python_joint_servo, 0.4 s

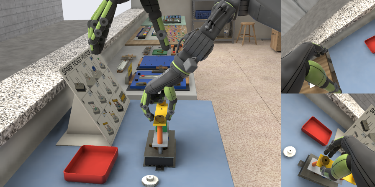R joints 119 48 -128 116 62 -59 83, 504 -215 154, -1 0 -100, 99 -10 -1, 32, tips 15 23 124, 24 70 125, 7 70 125, -10 40 66, -21 39 59. L joints 111 20 -73 80 -106 98 -124, 550 66 410, 0 0 -100, -100 0 0, 96, tips 15 12 123, 21 -106 124, 4 -106 125, -13 -107 122, -28 -104 102. Torso joints 417. Base. Camera 503 619 513, 6 -94 -33, -100 -5 -3
right.servo_j([2.085, 0.832, -2.231, 2.023, 1.088, -1.023, 1.457])
right.gripper.move(0.032)
right.move_thumb(0.015, 0.023, 0.124)
right.move_index(0.024, 0.070, 0.125)
right.move_middle(0.007, 0.070, 0.125)
right.move_ring(-0.010, 0.040, 0.066)
right.move_little(-0.021, 0.039, 0.059)
left.servo_j([1.945, 0.358, -1.283, 1.389, -1.858, 1.707, -2.168])
left.gripper.move(0.096)
left.move_thumb(0.015, 0.012, 0.123)
left.move_index(0.021, -0.106, 0.124)
left.move_middle(0.004, -0.106, 0.125)
left.move_ring(-0.013, -0.107, 0.122)
left.move_little(-0.028, -0.104, 0.102)
torso.move(0.417)
base.move(0.000, 0.000, 0.000)

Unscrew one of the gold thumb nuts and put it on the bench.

right.servo_j([1.940, 0.577, -2.064, 1.833, 1.285, -1.611, 2.223])
right.move_ring(-0.010, 0.040, 0.065)
right.move_little(-0.022, 0.039, 0.060)
left.servo_j([1.945, 0.358, -1.283, 1.390, -1.858, 1.707, -2.167])
